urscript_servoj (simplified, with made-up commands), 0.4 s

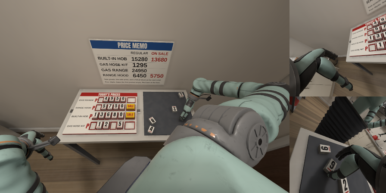R joints -45 75 12 94 143 -88 -100, 123 -517 46, 0 0 -100, -7 100 0, 48, tips 12 9 105, 18 69 105, 3 70 105. L joints 26 -7 -21 130 58 -164 92, 396 82 218, 0 0 -100, -100 0 0, 81, tips 13 10 103, 18 -89 104, 3 -90 105. Torso joints 305. Base. Head -47 47. Camera 79 -61 632, 42 -50 -76, -73 -69 5
right: servoj([-0.7837, 1.3019, 0.2054, 1.6337, 2.5022, -1.5294, -1.7391])
right: rq_move(102)
right: set_thumb([0.012, 0.009, 0.105])
right: set_index([0.018, 0.069, 0.105])
right: set_middle([0.003, 0.070, 0.105])
left: servoj([0.4552, -0.1186, -0.3587, 2.2759, 1.0067, -2.8703, 1.6041])
left: rq_move(0)
left: set_thumb([0.013, 0.010, 0.103])
left: set_index([0.018, -0.089, 0.104])
left: set_middle([0.003, -0.090, 0.105])
set_torso([0.305])
set_base([0.000, 0.000, 0.0000])
set_head([-0.8160, 0.8134])

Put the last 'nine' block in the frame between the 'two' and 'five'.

right: servoj([-0.7428, 1.2826, 0.1646, 1.6141, 2.4771, -1.5244, -1.7442])
right: rq_move(101)
right: set_thumb([0.012, 0.008, 0.105])
right: set_middle([0.003, 0.070, 0.106])
